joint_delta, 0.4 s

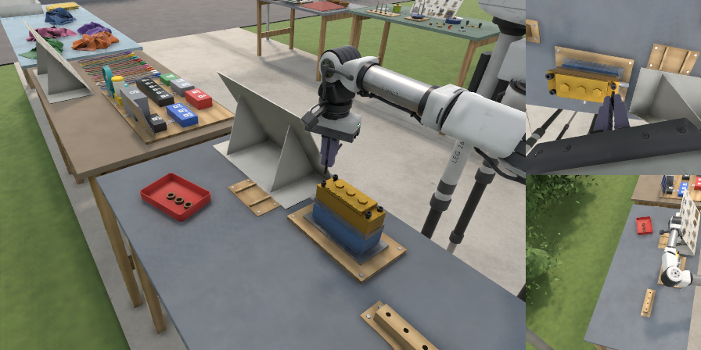R joints -25 110 79 113 68 92 -113, 592 -249 196, 0 0 -100, 38 -92 0, 5. Torso joints 608. Base. Camera 1115 219 639, -48 -66 -58, -81 58 0

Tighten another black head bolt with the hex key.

R503505503496497497478495 B500500500
